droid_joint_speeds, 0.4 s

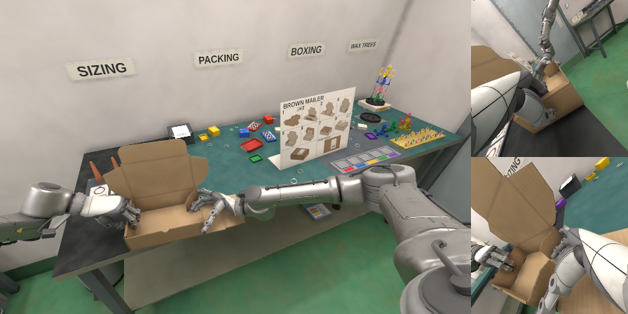R joints 46 56 -72 102 135 4 18, 617 -87 855, -4 96 -26, 99 0 -15, 104, tips 6 -29 124, 25 144 111, 8 87 135, -5 87 130. L joints 78 48 -117 72 5 47 58, 645 121 861, -2 -29 -96, 10 95 -29, 5, tips 17 -42 132, 26 -63 134, 7 -64 134, -12 -47 61. Torso joints 735. Base. Head -23 37. Camera 131 -32 1449, 74 -31 -60, -39 -92 0

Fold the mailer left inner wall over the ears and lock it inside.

[0.00, -0.01, 0.00, -0.02, 0.00, -0.02, 0.01, 0.00, 0.001, -0.008, -0.005, 0.000, 0.000, 0.000, 0.000, 0.000, 0.000, 0.002, -0.002, 0.005, 0.24, -0.16, -0.30, 0.03, -0.21, -0.27, 0.33, 1.00, 0.014, 0.016, 0.008, 0.001, -0.007, 0.002, -0.001, -0.009, 0.003, 0.000, 0.000, 0.000, -0.002, 0.000, 0.000, 0.002, 0.00, 0.00]
